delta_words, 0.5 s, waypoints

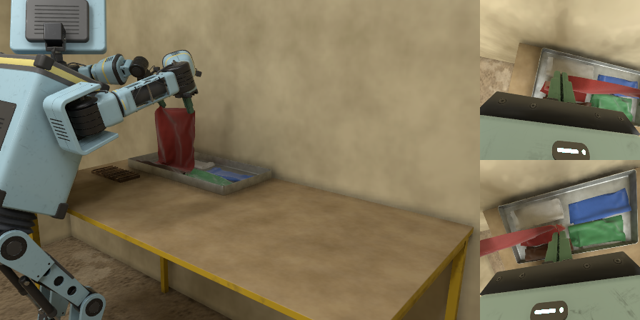R -207 291 1902, 23 94 26, 76 0 -65, 2. L -348 287 2045, 37 82 43, 76 0 -65, 2. Base. Camera 1366, 0 26 97, 100 -1 0

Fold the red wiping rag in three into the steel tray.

R right 0 tipaway 0 close 2 L right 0 tipaway 0 close 2 B500500500
